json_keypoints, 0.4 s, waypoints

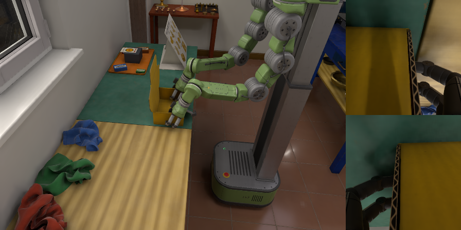R 538 51 8, 45 2 -89, -2 100 1, 9, tips 19 -13 129, 18 12 128, -18 12 129, -18 -13 128. L 532 280 9, 46 2 -89, -3 100 0, 5, tips 19 11 129, 18 -10 128, -18 -10 128, -18 11 129. Base. Camera 420 1299 877, 7 -78 -62, -99 -11 2
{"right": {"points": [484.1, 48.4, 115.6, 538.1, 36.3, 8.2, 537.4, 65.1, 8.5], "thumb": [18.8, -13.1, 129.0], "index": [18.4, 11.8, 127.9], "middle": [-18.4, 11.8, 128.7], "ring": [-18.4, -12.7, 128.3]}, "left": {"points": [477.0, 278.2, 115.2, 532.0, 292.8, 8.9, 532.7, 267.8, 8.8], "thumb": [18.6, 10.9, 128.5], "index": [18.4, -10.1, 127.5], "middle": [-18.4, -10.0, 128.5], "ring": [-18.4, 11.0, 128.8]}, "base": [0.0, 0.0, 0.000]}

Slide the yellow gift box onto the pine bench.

{"right": {"points": [483.7, 47.8, 133.2, 538.0, 27.5, 26.0, 536.6, 70.4, 25.8], "thumb": [18.8, -20.1, 130.1], "index": [18.4, 19.2, 130.1], "middle": [-18.4, 20.3, 129.9], "ring": [-18.4, -19.4, 130.3]}, "left": {"points": [474.3, 279.7, 104.6, 531.9, 290.4, -0.5, 532.3, 270.4, -0.5], "thumb": [18.5, 6.8, 125.7], "index": [18.4, -1.1, 122.5], "middle": [-18.4, 0.0, 123.0], "ring": [-18.4, -1.0, 121.8]}, "base": [0.1, 0.0, 0.000]}
